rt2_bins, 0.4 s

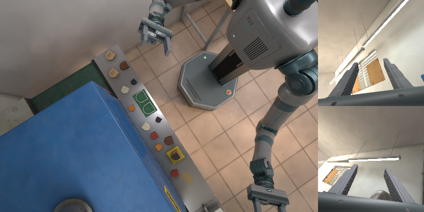R 509 -132 598, 38 63 68, 62 -72 32, 72. L 518 614 536, 59 50 64, 73 -67 -15, 68. Base. Camera 640 80 1143, -6 -8 -100, -84 54 1

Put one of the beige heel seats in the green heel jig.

0 184 117 43 93 214 108 112 175 114 48 65 173 111 119 128 128 128
